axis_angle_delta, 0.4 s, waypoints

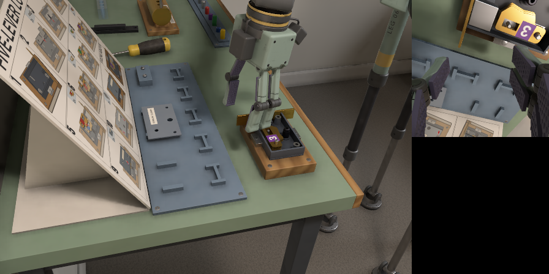R 764 42 78, 15 -2 -99, -2 100 -2, 67. Camera 1123 472 467, -43 -65 -63, -85 53 3

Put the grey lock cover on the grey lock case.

position: 5.9 -7.4 -0.3; rotation: -0.27 -0.24 0.93 43.1
